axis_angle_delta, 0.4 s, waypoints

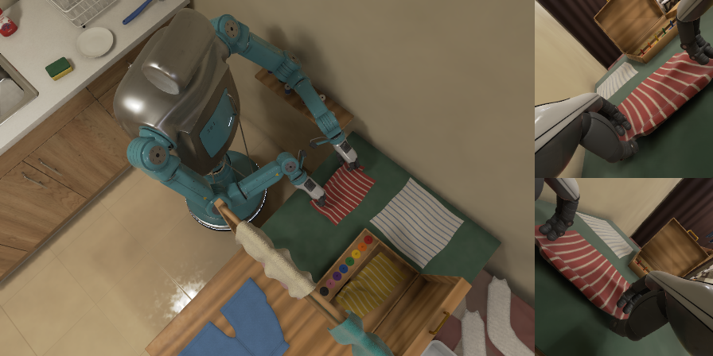R 528 -40 827, 12 -4 -99, 95 -28 13, 22, tips 15 29 124, 21 66 125, 4 65 125. L 588 136 828, 12 -4 -99, -95 29 -13, 21, tips 15 -29 124, 21 -65 125, 4 -65 125. Base. Camera 609 -483 2226, -19 30 -94, 91 41 -6

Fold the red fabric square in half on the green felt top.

right position: 0.0 0.0 0.6; rotation: 0.26 0.97 0.01 2.1; gripper: 3.6; thumb: 0.0 -0.7 0.0; index: 0.0 0.5 0.0; middle: 0.0 0.6 0.0
left position: -0.2 -0.1 0.4; rotation: 0.41 0.91 -0.02 2.3; gripper: 3.5; thumb: 0.0 0.6 0.0; index: 0.0 -0.7 0.0; middle: 0.0 -0.7 0.0
base: 0.0 0.0 0.0
